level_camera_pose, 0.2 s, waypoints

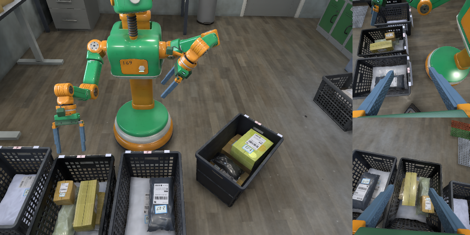R -383 719 529, 9 79 -61, -99 0 -14, 80. L -30 580 749, -57 82 -2, -4 0 100, 80. Camera 1268, 3 71 71, 100 -4 0
R404680382509579439401500486080 L492645437443582498496500600080

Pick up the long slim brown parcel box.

R404685382 L493650437
